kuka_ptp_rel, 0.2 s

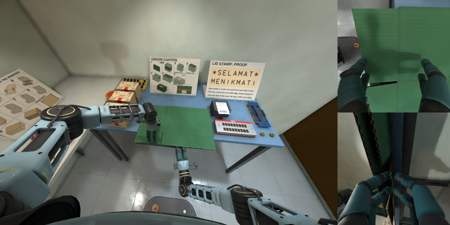R joints 21 8 -99 47 -86 -79 -35, 440 -31 -14, 96 22 15, 14 3 -99, 0, tips 19 -11 129, 19 2 129, -19 3 129, -19 -10 130. L joints 73 32 -102 83 72 -64 -124, 508 141 39, 10 -1 -99, 99 -4 10, 112, tips 18 65 131, 19 -64 132, -19 -63 132, -19 64 132. Torso joints 772. Base. Head 6 49. Camera 131 8 669, 65 6 -75, 10 -100 0

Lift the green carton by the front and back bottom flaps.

R: PTP_REL {A1 0.19, A2 1.02, A3 0.12, A4 2.21, A5 0.14, A6 0.04, A7 -1.21}
L: PTP_REL {A1 0.81, A2 6.59, A3 -3.80, A4 15.45, A5 -15.14, A6 4.36, A7 10.86}
L: GRIP(89.8)
L: SET_thumb({thumb_x 0.0, thumb_y -7.9, thumb_z -0.3})
L: SET_index({index_x 0.0, index_y 9.2, index_z -0.4})
L: SET_middle({middle_x 0.0, middle_y 9.2, middle_z -0.3})
L: SET_ring({ring_x 0.0, ring_y -6.5, ring_z 0.1})
